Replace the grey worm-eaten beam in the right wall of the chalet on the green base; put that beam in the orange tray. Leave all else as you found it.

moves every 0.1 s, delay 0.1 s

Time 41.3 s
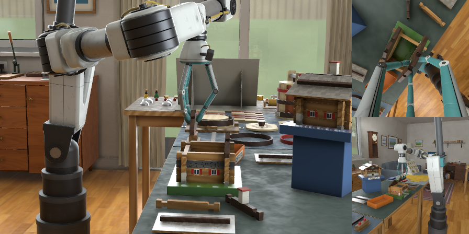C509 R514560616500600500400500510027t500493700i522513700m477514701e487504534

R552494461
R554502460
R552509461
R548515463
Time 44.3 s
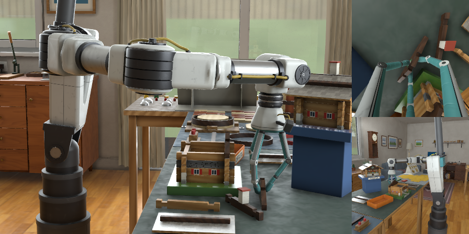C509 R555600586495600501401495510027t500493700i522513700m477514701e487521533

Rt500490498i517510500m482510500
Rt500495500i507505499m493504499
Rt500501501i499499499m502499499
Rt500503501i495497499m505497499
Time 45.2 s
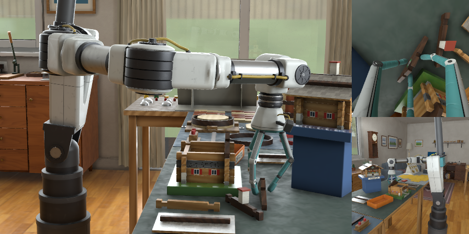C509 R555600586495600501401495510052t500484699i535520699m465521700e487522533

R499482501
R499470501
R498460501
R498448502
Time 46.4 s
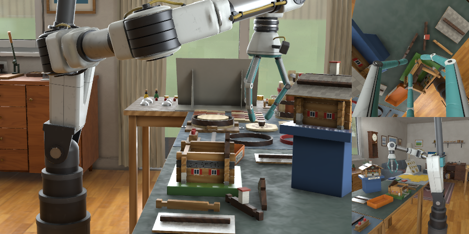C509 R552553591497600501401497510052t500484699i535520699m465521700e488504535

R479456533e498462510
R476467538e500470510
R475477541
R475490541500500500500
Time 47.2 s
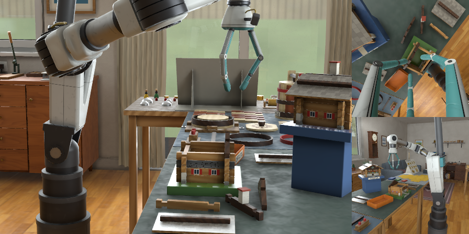C509 R539541613499600499400499510052t500484699i535520699m465521700e491489542

R491556515
R494554509e502523494
R496548505e500519494
R497536503
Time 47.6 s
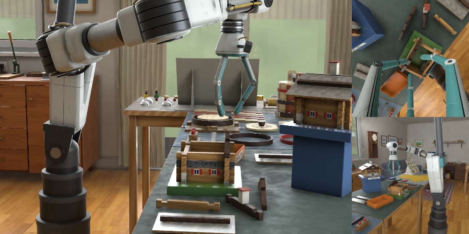C509 R536560617499600499400499510052t500484699i535520699m465521700e493497541

R498524502
R498513501
R499505501500500499500
hold
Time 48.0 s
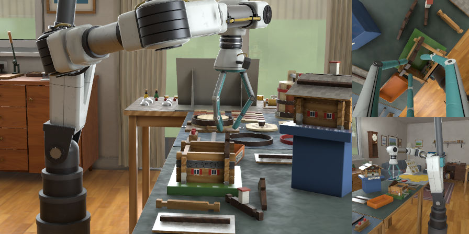C509 R536567618499600500400499510052t500484699i535520699m465521700e493500541

R499499501
hold
hold
R500508501500499500500
R500516502
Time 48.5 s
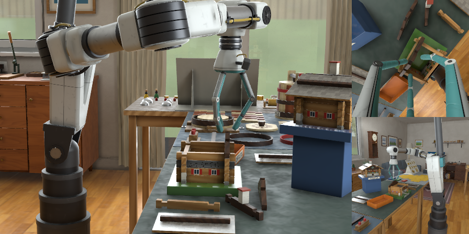C509 R536567618500600500400500510052t500484699i535520699m465521700e493500541

R500522501
R500522502
R499517501
R499511501
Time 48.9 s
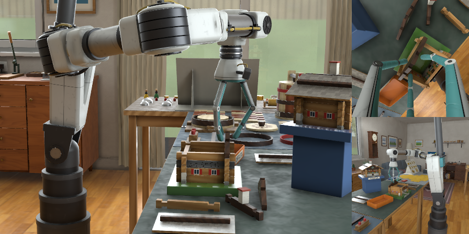C509 R536574618500600500400500509052t500484699i535520699m465521700e494503540

R499506501
hold
hold
hold
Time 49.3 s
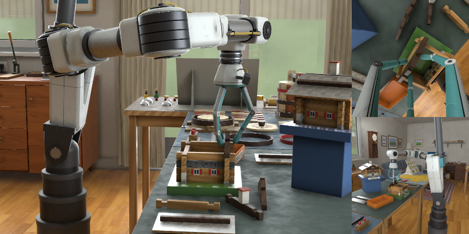C509 R536576618500600500400500509052t500484699i535520699m465521700e494504540

hold
Rt500509500i488493500m512493500
hold
Rt500507500
hold
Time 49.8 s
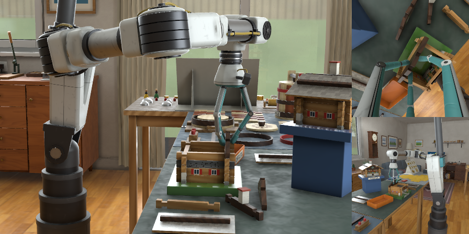C509 R536576618500600500400500509032t500492699i525515700m475515700e494504540

Rt500504500i496497500m503497500
Rt500505500i495497500m504496500
Rt500507499i495496499m505495499
Rt500507498i496495499m505495498
Rt500508496i497494498m504494497
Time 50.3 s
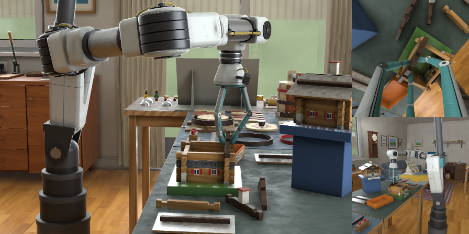C509 R536576618500600500400500509027t500493701i522514700m477514700e494504540

Rt500508495i499494498
hold
hold
hold
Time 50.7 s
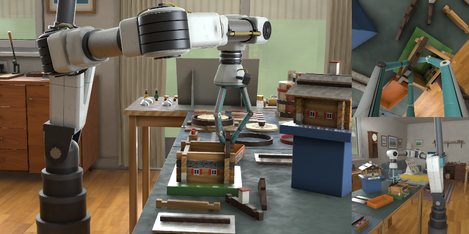C509 R536576618500600500400500509026t500493699i522514699m478514699e494504540

R499494501
R499488501
R499479501500498499500
R499472499500496499500
R499465492500493500500
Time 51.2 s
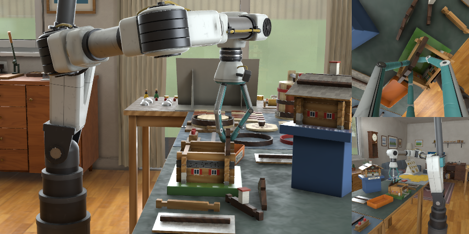C509 R536574618500600500400500508026t500493699i522513699m478514699e493503540

R500460484500490500500
R501465470500486500500
R501475458500483500500e472499477
R502490445500478500500e465507471
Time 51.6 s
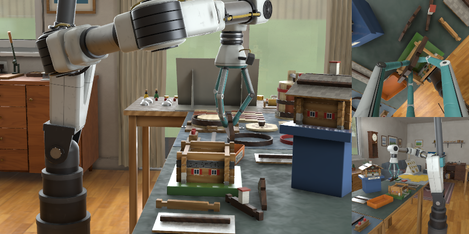C509 R536562613500600500400500498026t500493699i522513699m478514699e490500538

R503503437500474500500e461513469
R505514432500470500500e460518470
R508518430500467500500e461518473
R511520431500464500500e466518478
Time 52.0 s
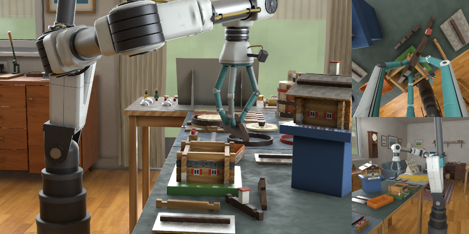C509 R538562594500600501404500472026t500493699i522513699m478514699e479503529

R515520432499463499500e472515483
R519521434499462499500e479513488
R524521435499462499500
R528521437500463499500
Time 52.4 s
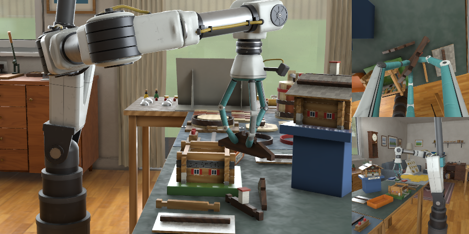C509 R543569572500600501423501437026t500493699i522513699m478514699e469508522

R532521438500464499500
R536521440500465499500
R537522442499467499500
R535527447499471498500
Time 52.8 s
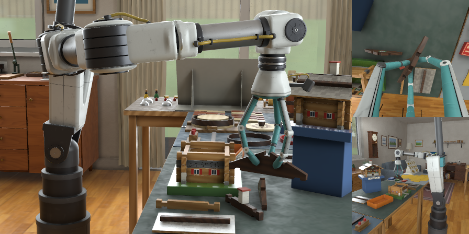C509 R555577549500600503458502409026t500493699i522513699m478514699e471511523

R531533454499475498500
R523538465499480498500
R515538476499485499500
R508532487499490499500
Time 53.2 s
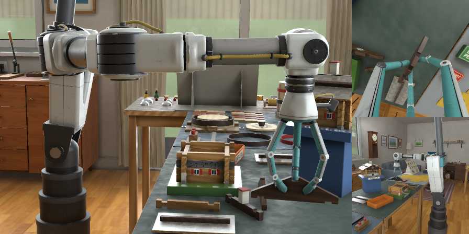C509 R565588534500600503484503401026t500493699i522513699m478514699e476515525

R503523495
R500512499
R499505501
hold
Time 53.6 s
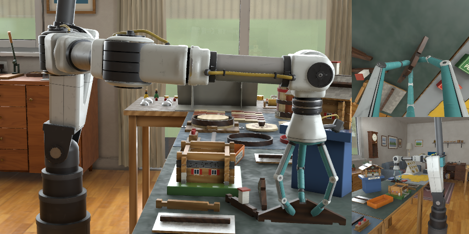C509 R567596532500600502490502400026t500493699i522513699m478514699e477518526

R499499501
hold
hold
R499503501499500499500
R499508502498500499500
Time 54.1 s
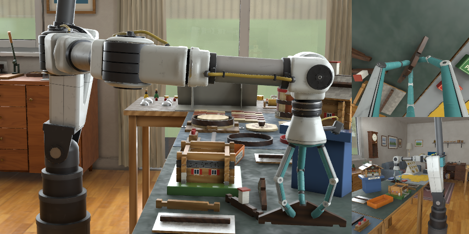C509 R567596532501600502490502400026t500493699i522513699m478514699e477518526

R499510502
R499508502
hold
hold
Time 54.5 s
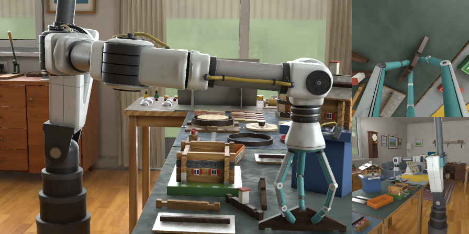C509 R567600532501600500490500400026t500493699i522513699m478514699e477519526

hold
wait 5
Rt500488500i517510500m483510500
Rt500488499
Rt500488499i517510500m483510500
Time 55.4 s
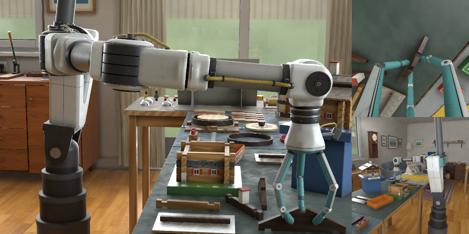C509 R567600532502600500490500400042t500487698i530517699m470518699e477519526

Rt500498501i504503500m495503500
Rt500503501i498498500m502498500
Ri495497501m505497501
Rt500503501m504497501
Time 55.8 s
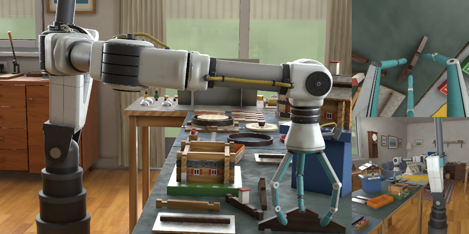C509 R567600532502600500490500400055t500484699i537522699m463522699e477519526

hold
Ri499499500
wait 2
R499490501e502495501
R498481501
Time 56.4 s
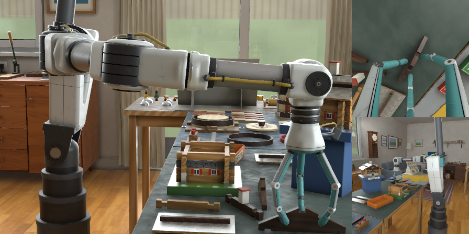C509 R567600532502600500490500400051t500485700i535520700m465520700e477519526

R497472503
R494469507
R487471520
R478475534
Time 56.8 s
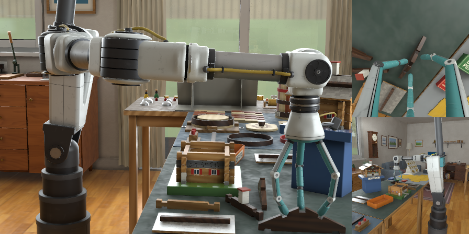C509 R566592533502600500490500400051t500485700i535520700m465520700e475515525

R470479547
R464481554500500501500
R462483558
R461484560
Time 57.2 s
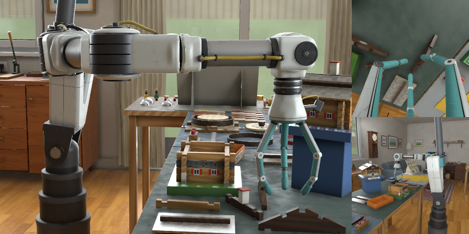C509 R559586545502600500490500400051t500485700i535520700m465520700e470514522

R461484560e491496496
R460485560e496494499
R460485560
R461485560500500501500
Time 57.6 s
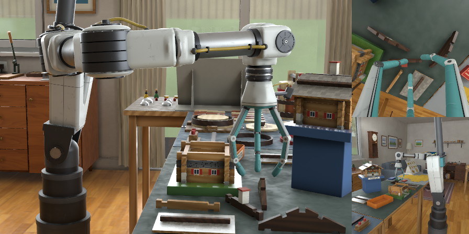C509 R544581566501600500490500400051t500485700i535520700m465520700e467512521

R461485560
R461485560
R461486559
R463488556e515493508
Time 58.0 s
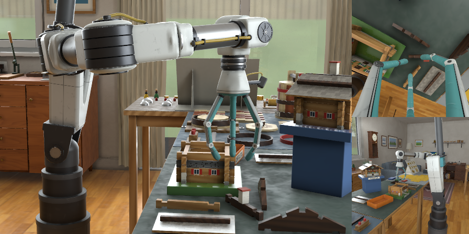C509 R533577583501600499490499400051t500485700i535520700m465520700e469510522

R467494550e516494509
R473500541e514496508
R481506528e509501505
R489509516501499501500e504503502
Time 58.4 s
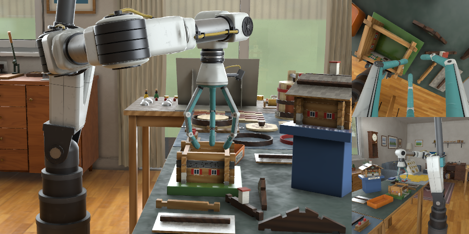C509 R522575599501600499490499400051t500485700i535520700m465520700e475508525

R494508508
hold
hold
R499499501
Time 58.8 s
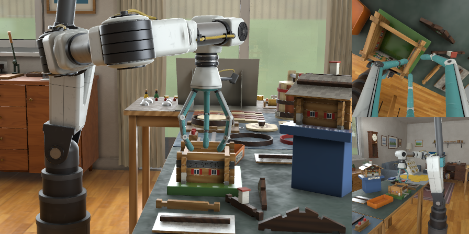C509 R520577603500600500491500400051t500485700i535520700m465520700e476508526

hold
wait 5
R501500501499501500500
R502502500
R501508500
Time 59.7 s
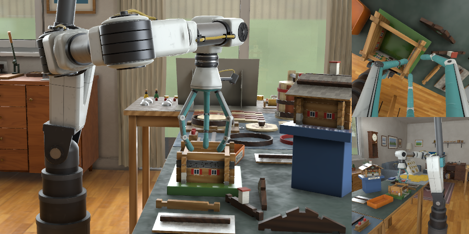C509 R520577603500600500491500400051t500485700i535520700m465520700e477508526

R500514500
R499516501
R499513501
R499508501
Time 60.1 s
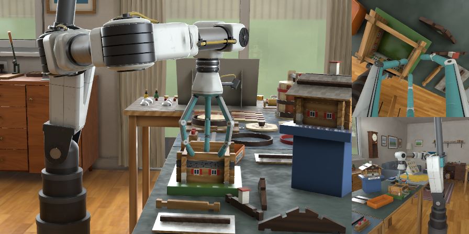C509 R520581602500600499490499400051t500485700i535520700m465520700e477510526

hold
hold
hold
hold
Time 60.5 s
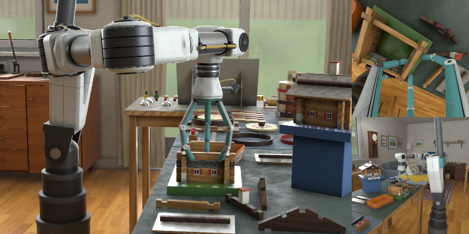C509 R520584602500600499490499400051t500485700i535520700m465520700e477511526

Rt500509500i488493500m512493500
hold
hold
hold
Rt500504498i496497499m503497499
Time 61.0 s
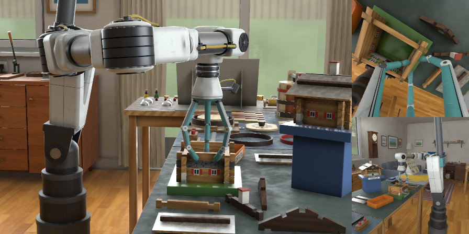C509 R520584602500600499490499400030t500492700i524515700m476515700e477511526

Rt500505497i495496498m504496499
Rt500506497m505495499
Rt500507497i496495498m505494499
Rt500508498i497495499m504494499
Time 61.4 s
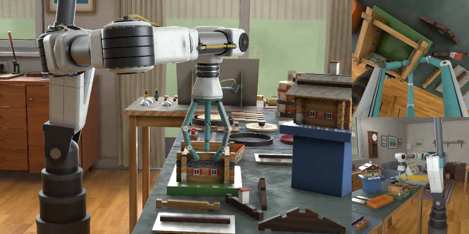C509 R520584602500600499490499400027t500493699i522514699m478514700e477511526

Rt500509499i498494500m503494499
hold
hold
hold
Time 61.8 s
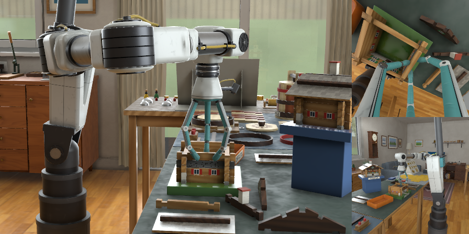C509 R520584602500600499490499400026t500493701i522514700m478514700e477511526

hold
R499494501
R500489502
R502481504
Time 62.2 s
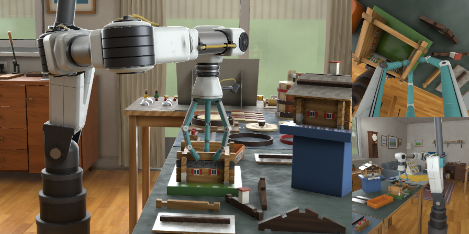C509 R520583602500600499490499400026t500493701i522513700m478514700e477511526

R506477509
R518476521
R530479534e536486527
R541484545
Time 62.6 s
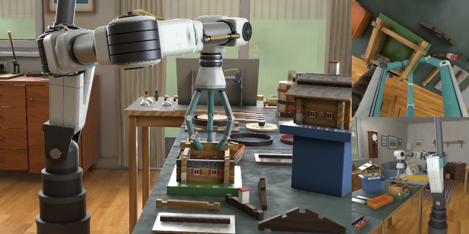C509 R524576606500600499490499400026t500493701i522514700m478514700e480509528

R546490552
R549494554501500499500
R550497555
R550498555
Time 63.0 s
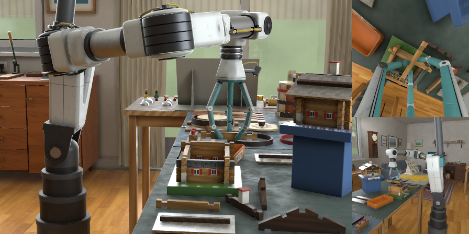C509 R539573622499600499490499400026t500493701i522514700m478514700e496505542

R549500554
R547506552
R544513549501499499500e529505549
R538522543
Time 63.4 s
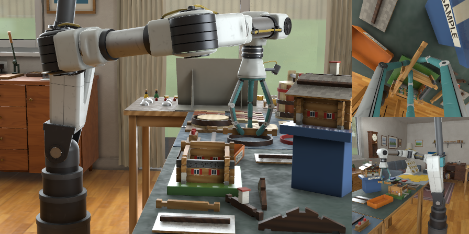C509 R555574639500600500490500400026t500493701i522514700m478514700e509505560

R533529537
R527538530
R521545524
R514547517
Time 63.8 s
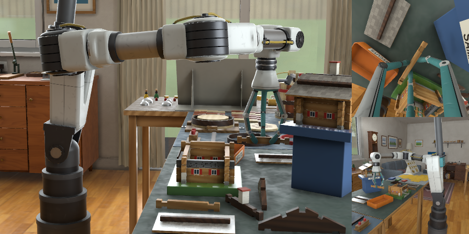C509 R565584651499600500491500400026t500493701i522514700m478514700e517508575

R508544511
R504535506
R501525503501500499500
R500514501
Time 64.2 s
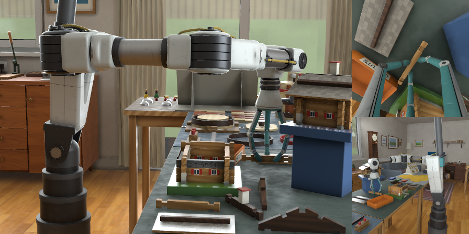C509 R569599655500600501491501400026t500493701i522514700m478514700e519517580

hold
hold
hold
hold
R499503501501500499500
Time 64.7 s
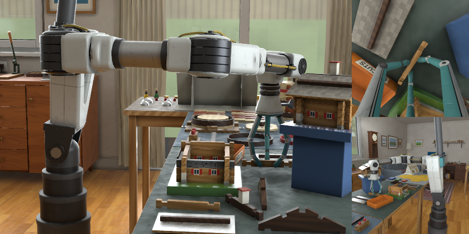C509 R569601654500600502491502400026t500493701i522514700m478514700e519518580

R499507501503501499500
R499509500
R499507500
R499504501
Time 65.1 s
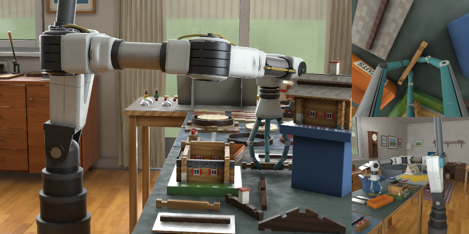C509 R569603654501600504491504401026t500493701i522514700m478514700e519520578

hold
hold
hold
hold
Rt500487500i517510500m483510500
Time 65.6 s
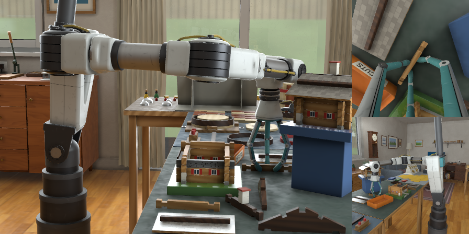C509 R569604654501600504490504401026t500493701i522514700m478514700e518520578

Rt500490498
Rt500491497i517510499m483510499
Rt500497499i505503499m495503499
Rt500500501i498498500m502498500
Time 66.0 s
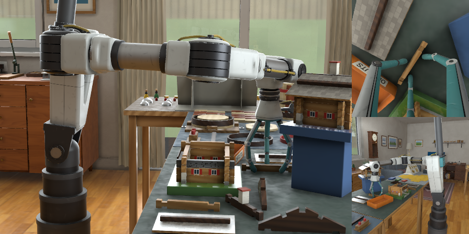C509 R569604654501600504490504401060t500483698i540524699m460524699e518520578

Rt500502501i495497500m505497500
Ri496497500
Rm502498500
Ri499499500
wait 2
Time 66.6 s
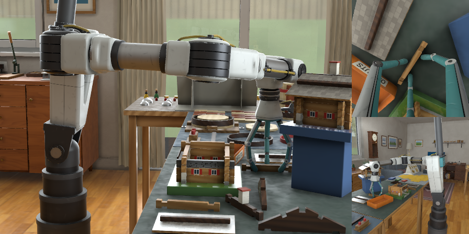C509 R569604655501600504490504401052t500484699i535520699m465520699e518520578

R499490501
R498479501
R496463500
R493450499499500500500
R485444496
